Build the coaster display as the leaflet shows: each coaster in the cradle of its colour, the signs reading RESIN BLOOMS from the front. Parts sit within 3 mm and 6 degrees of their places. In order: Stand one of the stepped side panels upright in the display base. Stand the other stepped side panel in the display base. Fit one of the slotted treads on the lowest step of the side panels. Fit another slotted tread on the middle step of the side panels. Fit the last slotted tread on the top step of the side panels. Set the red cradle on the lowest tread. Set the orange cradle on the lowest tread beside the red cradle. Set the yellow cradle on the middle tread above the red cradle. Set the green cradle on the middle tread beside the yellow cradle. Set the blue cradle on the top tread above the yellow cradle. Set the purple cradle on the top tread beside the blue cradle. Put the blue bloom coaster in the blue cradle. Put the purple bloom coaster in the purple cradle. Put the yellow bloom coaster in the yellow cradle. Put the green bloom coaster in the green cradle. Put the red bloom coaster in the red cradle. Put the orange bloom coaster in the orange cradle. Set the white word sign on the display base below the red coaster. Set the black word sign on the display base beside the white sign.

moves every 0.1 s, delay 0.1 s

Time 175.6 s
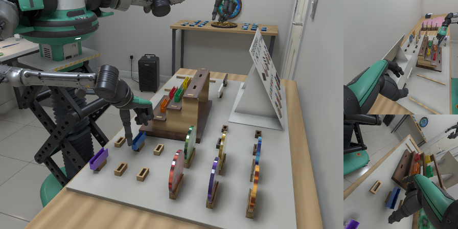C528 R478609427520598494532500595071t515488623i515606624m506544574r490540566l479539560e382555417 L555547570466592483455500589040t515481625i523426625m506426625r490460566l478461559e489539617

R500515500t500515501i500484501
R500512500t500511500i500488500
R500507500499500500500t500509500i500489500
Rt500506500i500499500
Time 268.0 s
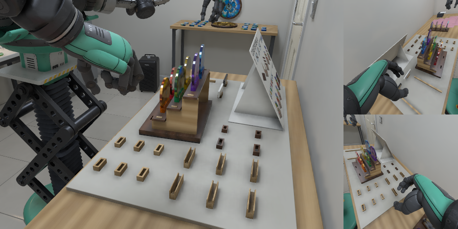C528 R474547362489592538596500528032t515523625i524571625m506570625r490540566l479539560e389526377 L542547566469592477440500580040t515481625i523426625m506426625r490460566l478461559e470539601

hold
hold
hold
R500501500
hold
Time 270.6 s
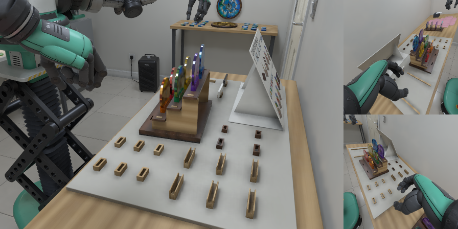C528 R457547368489592538596501527032t515523625i524571625m506570625r490540566l479539560e373526383 L527547572469592477441500581041t515481625i523426625m506425625r490460566l478461559e455539607

hold
hold
hold
hold
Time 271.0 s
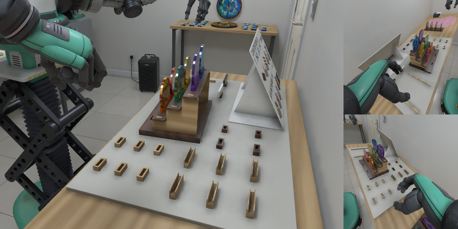C528 R457547368489592538596501527032t515523625i524571625m506570625r490540566l479539560e373526383 L527547572469592477441500581066t515494625i523413625m506413625r490460566l478461559e455539607

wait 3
Lt500495500
Lt500482500
Lt497484500
Lt499483499
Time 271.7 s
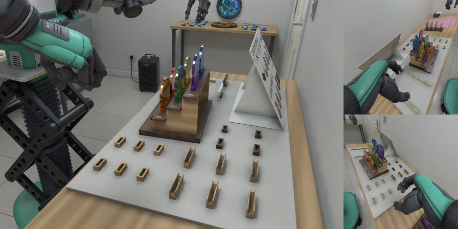C528 R457547368489592538596501527032t515523625i524571625m506570625r490540566l479539560e373526383 L527547572469592477441500581061t515489625i523413625m506413625r490460566l478461559e455539607

Lt500483498
Lt502484498
Lt503484497
Lt503485497
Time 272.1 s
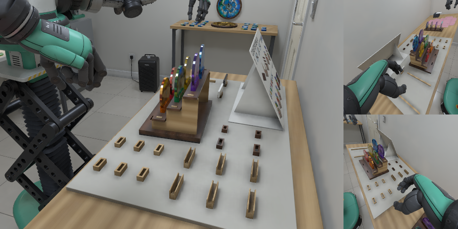C528 R457547368489592537596501527032t515523625i524571625m506570625r490540566l479539560e373526383 L527547572469592477441500581039t514467623i523413625m506413625r490460566l478461559e455539607

Lt503486496
Lt503487496
Lt502490496
Lt501494498
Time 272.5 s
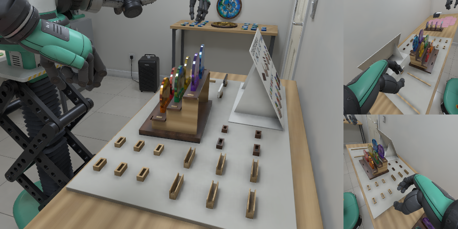C528 R457547368489592537596501527032t515523625i524571625m506570625r490540566l479539560e373526383 L527547572469592477441500581022t518450619i523413625m506413625r490460566l478461559e455539607

L501502499
L506511491
L511522482500499499500
L513530476500495495500
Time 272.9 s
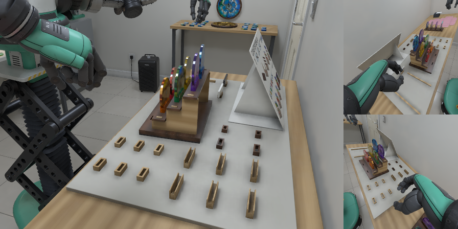C528 R457547368489592537596501527032t515523625i524571625m506570625r490540566l479539560e373526383 L528549571469592477441500580016t519444617i523413625m506413625r490460566l478461559e455539606

L513532476500489490500
L511532477501486487500
L510531478501485486500
L510531477500485485500
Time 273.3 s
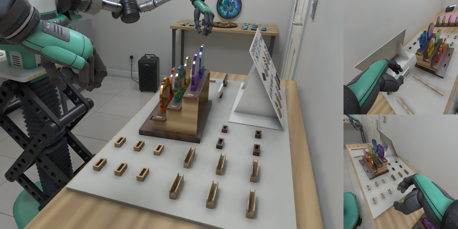C528 R457547368489592538596501527032t515523625i524571625m506570625r490540566l479539560e373526383 L534562561483595475432507573016t519444617i523413625m506413625r490460566l478461559e451547608

L511532477500485485500
L512532476500485486500
L512532476500485486500
L511533476500485485500
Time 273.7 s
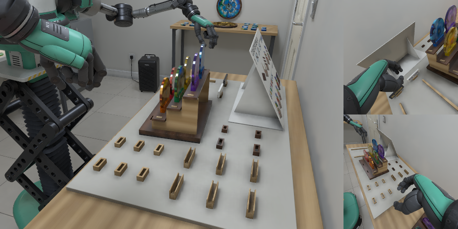C528 R457547368489592538596501527032t515523625i524571625m506570625r490540566l479539560e373526383 L539575551507596475421521557016t519444617i523413625m506413625r490460566l478461559e443553612

L510533476501486485500
L510533476501486485500
L511533475500486486500
L512535475500487488500
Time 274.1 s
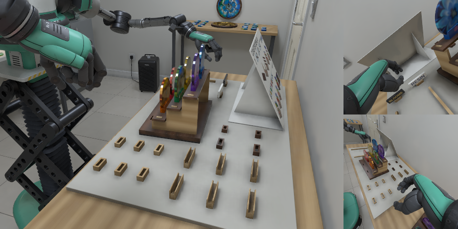C528 R457547368489592537596501527032t515523625i524571625m506570625r490540566l479539560e373526383 L544587543528594478417535543016t519444617i523413625m506413625r490460566l478461559e440562609

L513536475500490490500
L512535479501494494500
L509532484
L506522491
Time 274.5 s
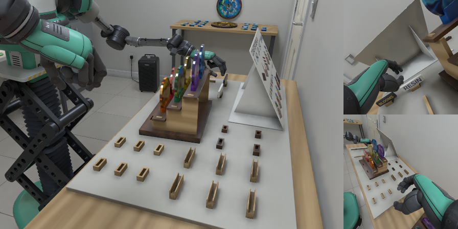C528 R457547368489592537596501527032t515523625i524571625m506570625r490540566l479539560e373526383 L550603532545588484417548529016t519444617i523413625m506413625r490460566l478461559e438577595

L502513497500500499500
L500505500
hold
L500501500
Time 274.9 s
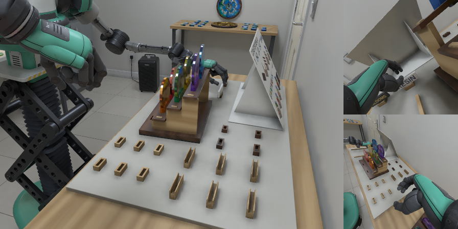C528 R457547368489592537596501527032t515523625i524571625m506570625r490540566l479539560e373526383 L551609530546587485418549529016t519444617i523413625m506413625r490460566l478461559e438580591

hold
hold
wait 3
L499499500
hold
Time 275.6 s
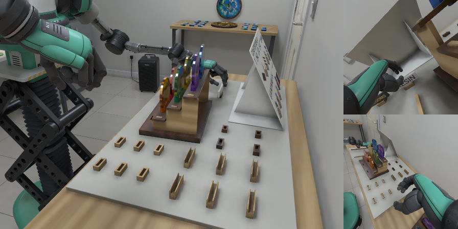C528 R457547368489592538596501527032t515523625i524571625m506570625r490540566l479539560e373526383 L551610530546587485418549529016t519444617i523413625m506413625r490460566l478461559e438580590

L500499501
L500499501
hold
L500500500
L501504501500499500500
L501509502
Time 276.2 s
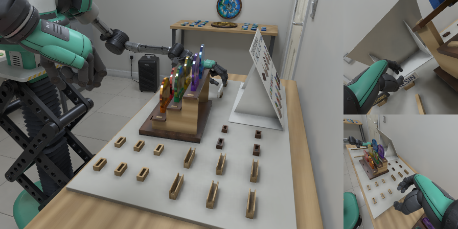C528 R457547368489592538596501527032t515523625i524571625m506570625r490540566l479539560e373526383 L551610530546587485418549529016t519444617i523413625m506413625r490460566l478461559e438580591

L501515502
L501517501
L501514499
L501509499
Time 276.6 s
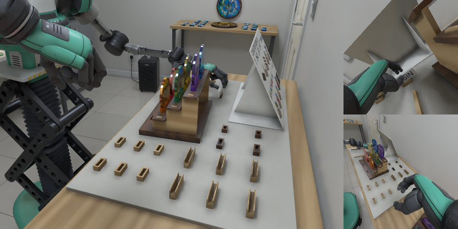C528 R457547368489592537596501527032t515523625i524571625m506570625r490540566l479539560e373526383 L552615531546587485417549528016t519444617i523413625m506413625r490460566l478461559e437581589

L501504500
hold
hold
hold
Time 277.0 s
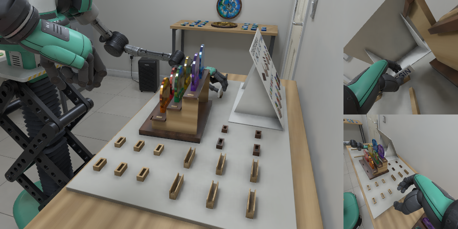C528 R457547368489592537596501527032t515523625i524571625m506570625r490540566l479539560e373526383 L552618531546587485417549528016t519444617i523413625m506413625r490460566l478461559e437582588

Lt502493495i498507500m498506500
hold
Li498507500m498506500
Li499506500m499506500
Li500506500m500505500
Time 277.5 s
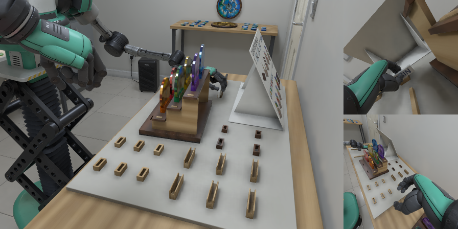C528 R457547368489592538596501527032t515523625i524571625m506570625r490540566l479539560e373526383 L552618531546587485417549528004t520438613i521420625m504419625r490460566l478461559e437582588

Lt500498499i500506500
Lt500497498m500504500
Lt500495498m500505500
Lt500494496m500506499
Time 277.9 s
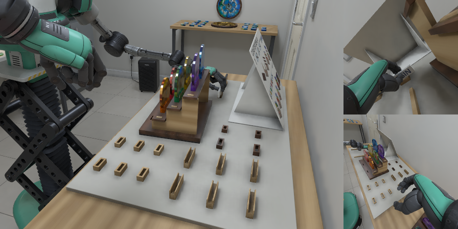C528 R457547368489592538596501527032t515523625i524571625m506570625r490540566l479539560e373526383 L552617531546587485417549528001t520438613i521422626m504422626r490460566l478461559e437582588

Lt500493496m500506499
hold
hold
hold
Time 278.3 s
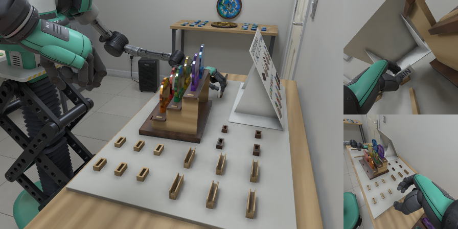C528 R457547368489592538596501527032t515523625i524571625m506570625r490540566l479539560e373526383 L552617530546587485417549528000t520437614i521422626m504423626r490460566l478461559e437582588

hold
L500501500
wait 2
L500498500
L500495500
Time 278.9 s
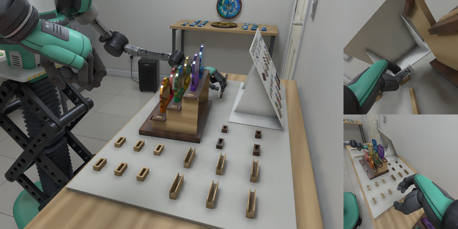C528 R457547368489592538596501527032t515523625i524571625m506570625r490540566l479539560e373526383 L552617530546587485417549528000t520437613i521421626m504423626r490460566l478461559e437582588

L500491500
L500485500
L499475501
L498464500
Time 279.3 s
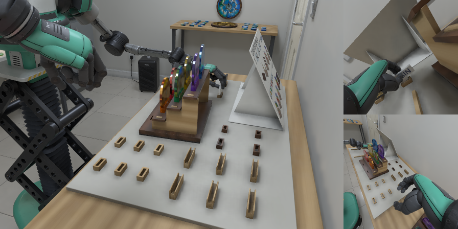C528 R457547368489592538596501527032t515523625i524571625m506570625r490540566l479539560e373526383 L552613531546587485417549528000t520438614i521421626m504424626r490460566l478461559e437581589

L492455500e504488516
L485450499
L473454498500500501500
L462462497
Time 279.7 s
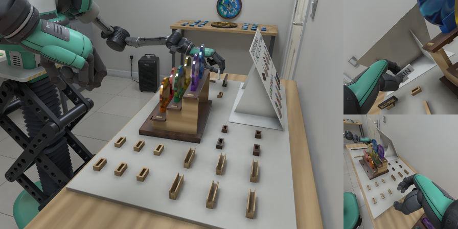C528 R457547368489592538596501527032t515523625i524571625m506570625r490540566l479539560e373526383 L548595530547587485417549528000t520438614i521421626m504424626r490460566l478461559e438577595

L452476497500500501500
L447489496500500502500
L444501495
L444507495501500502500
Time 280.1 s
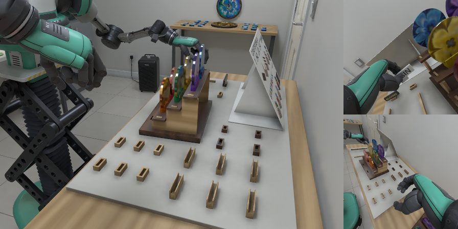C528 R457547368489592538596501527032t515523625i524571625m506570625r490540566l479539560e373526383 L531586529545588485417548528000t520438614i521421626m504424626r490460566l478461559e430576603

L444512492e467504512
L446513488500501502500
L448514481500501502500
L453513473
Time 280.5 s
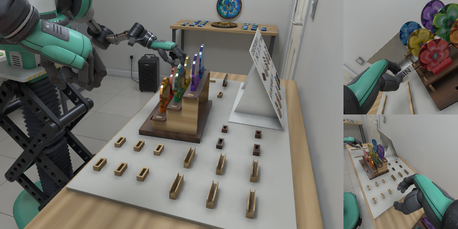C528 R457547368489592538596501527032t515523625i524571625m506570625r490540566l479539560e373526383 L508590526544589486416546529000t520438614i521421626m504424626r490460566l478461559e417578608

L463512463501500502500
L474513455501500502500
L484519452
L489526455500501501500
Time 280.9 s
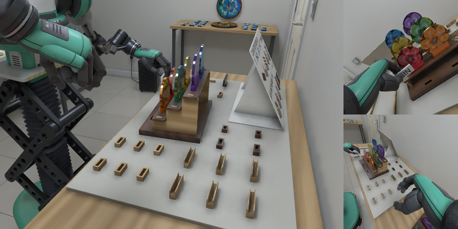C528 R457547368489592537596501527032t515523625i524571625m506570625r490540566l479539560e373526383 L491596510542590486415544529000t520438614i521421626m504424626r490460566l478461559e410587598

L494531470500501501500e497511478
L496531485e495504491
L499523496e495501499
L499513499e496500500
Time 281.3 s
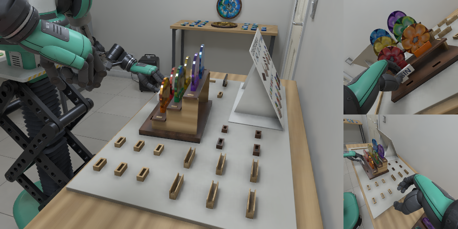C528 R457547368489592537596501527032t515523625i524571625m506570625r490540566l479539560e373526383 L489609499541590487415543530000t520438614i521421626m504424626r490460566l478461559e409592588

L500506500e499500501
L500502500
L500501501
hold
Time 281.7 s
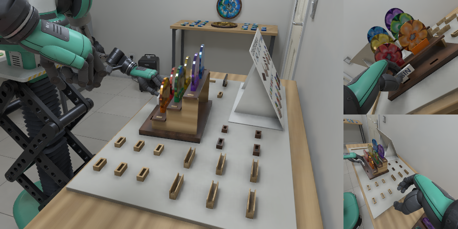C528 R457547368489592538596501527032t515523625i524571625m506570625r490540566l479539560e373526383 L489611499541590486415543530000t520438614i521421626m504424626r490460566l478461559e408592588

hold
hold
L501500500501501500500
L502501499502502501500
L501502499502503501500
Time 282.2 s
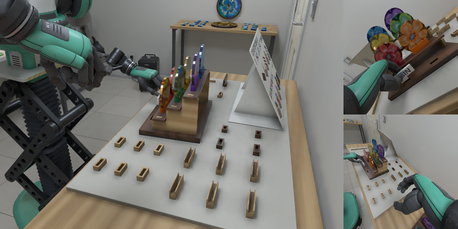C528 R457547368489592538596501527032t515523625i524571625m506570625r490540566l479539560e373526383 L489611499541590486415543531000t520438614i521421626m504424626r490460566l478461559e408592588

L500503500
L500502500
L500502500
hold
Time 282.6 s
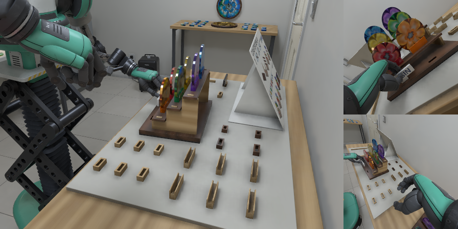C528 R457547368489592537596501527032t515523625i524571625m506570625r490540566l479539560e373526383 L489612499540591487416542534000t520438614i521421626m504424626r490460566l478461559e409592589

L500501500
L500501500
L500501500
L500502500
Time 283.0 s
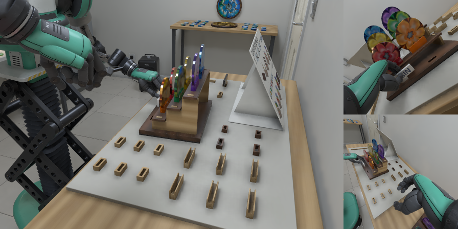C528 R457547368489592538596501527032t515523625i524571625m506570625r490540566l479539560e373526383 L489613499540591487416542534000t520437614i521421626m504424626r490460566l478461559e409592588

L500502500
L500503500
L500504501
L500505501
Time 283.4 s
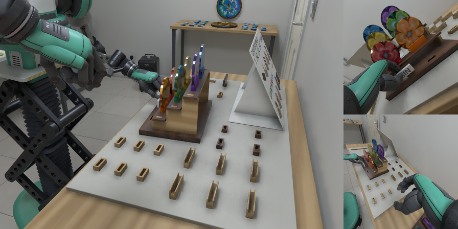C528 R457547368489592538596501527032t515523625i524571625m506570625r490540566l479539560e373526383 L489614499540591487415542534000t520438614i521421626m504424626r490460566l478461559e409592588

L500505501
L500505500
hold
hold
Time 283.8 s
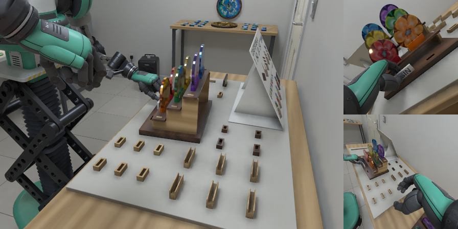C528 R457547368489592538596501527032t515523625i524571625m506570625r490540566l479539560e373526383 L489616499540591487416542534000t520437614i521421626m504424626r490460566l478461559e408592588

L500500500
hold
hold
L500500501
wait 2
Lt498510506i500498500m500498500
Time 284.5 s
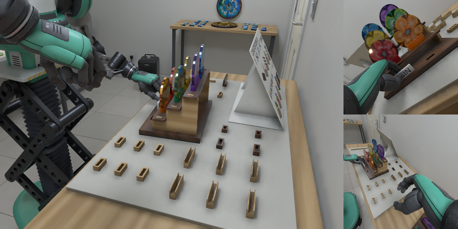C528 R457547368489592538596501527032t515523625i524571625m506570625r490540566l479539560e373526383 L489616499540591487416542534000t520437614i521421626m504424626r490460566l478461559e408592588

Lt497515508i500497500m500497500
Lt497516508i500496500m500496500
Lt498508504i500498500m500498500
Lt500498499i500501500m500499500
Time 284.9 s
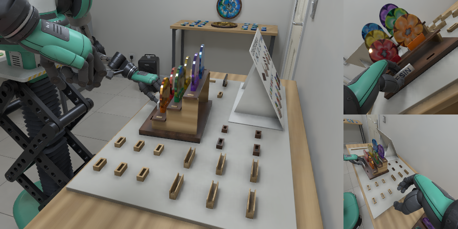C528 R457547368489592537596501527032t515523625i524571625m506570625r490540566l479539560e373526383 L489616499540591487416542534016t518450621i521418626m504421626r490460566l478461559e408592588

Lt501492496m500501500
Lt502491495
Lt501495498
Lt500501500
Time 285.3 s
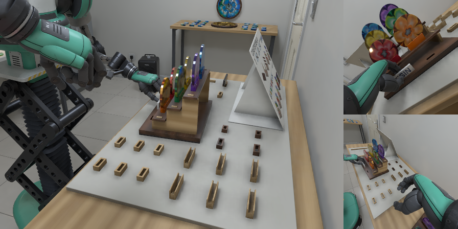C528 R457547368489592538596501527032t515523625i524571625m506570625r490540566l479539560e373526383 L489616499540591487415542534008t519443617i521419626m504422626r490460566l478461559e408592588

Li500499499
Lm500499500
Li500499500
L499499500
L499497500
L500494502
L501486510
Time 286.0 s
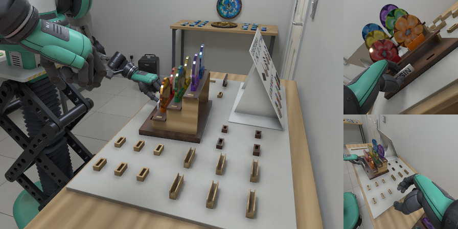C528 R457547368489592538596501527032t515523625i524571625m506570625r490540566l479539560e373526383 L489616499540591487416542534011t519445618i521418626m504421626r490460566l478461559e408592588

L503479522
L504480538499499500500
L506485550
L512491554
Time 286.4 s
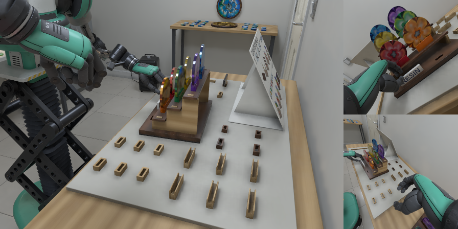C528 R457547368489592538596501527032t515523625i524571625m506570625r490540566l479539560e373526383 L490609507540591487415542533011t519445618i521418626m504421626r490460566l478461559e408589596

L520494553500499499500e500466542
L530497548e506469533
L538498542499499499500e512473524
L544499537499499499500e517478516
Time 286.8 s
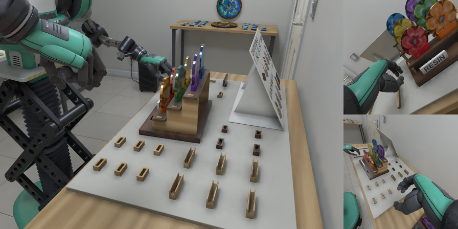C528 R457547368489592538596501527032t515523625i524571625m506570625r490540566l479539560e373526383 L498606529541590486416543532011t519445618i521418626m504421626r490460566l478461559e408575613

L547499534499499498500e521482510
L549499531
L550499528500499499500
L551499526500499499500
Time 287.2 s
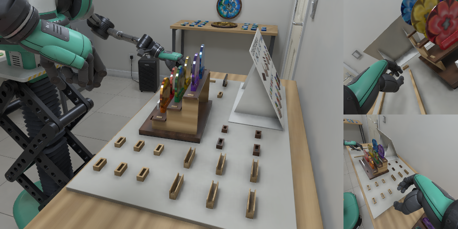C528 R457547368489592538596501527032t515523625i524571625m506570625r490540566l479539560e373526383 L517605542542589485416545531011t519445618i521418626m504421626r490460566l478461559e417567618

L551500525499499498500
L552502524
L552503523
L552503523500499499500
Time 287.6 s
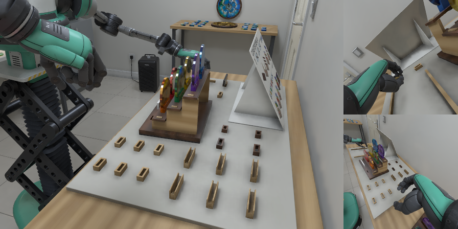C528 R457547368489592537596501527032t515523625i524571625m506570625r490540566l479539560e373526383 L539605553544589485416546529011t519445618i521418626m504421626r490460566l478461559e429563616

L549504522
L542508518500500499500
L532510514
L517510507
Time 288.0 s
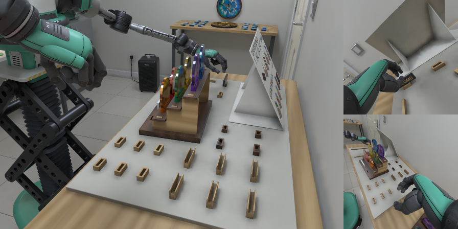C528 R457547368489592537596501527032t515523625i524571625m506570625r490540566l479539560e373526383 L559607562545588485416547528011t519445618i521418626m504421626r490460566l478461559e442559610

L506508502
L500506499
L499503499
L499502499
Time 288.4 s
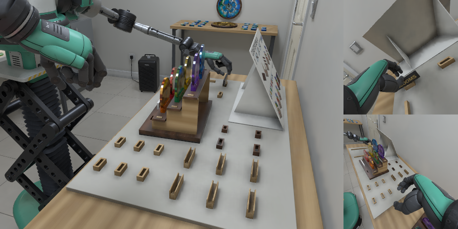C528 R457547368489592537596501527032t515523625i524571625m506570625r490540566l479539560e373526383 L564610564545588485417547529011t519445618i521418626m504421626r490460566l478461559e446558607

hold
hold
L500500500
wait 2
Lt500499500i500494500m500495500
hold
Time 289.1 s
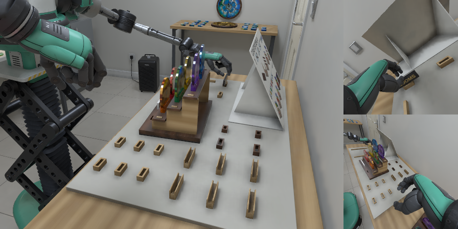C528 R457547368489592538596501527032t515523625i524571625m506570625r490540566l479539560e373526383 L564611563545588485417547529011t519445618i521418626m504421626r490460566l478461559e446558606

Lm500495500
Lm500495500
hold
hold
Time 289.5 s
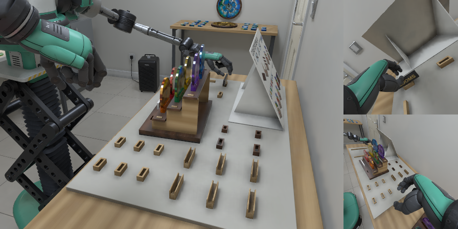C528 R457547368489592538596501527032t515523625i524571625m506570625r490540566l479539560e373526383 L564611563545588485417547529016t519444618i521413626m504415626r490460566l478461559e446558606

hold
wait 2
L498504501500499499500
L497508501
L497513500499500499500
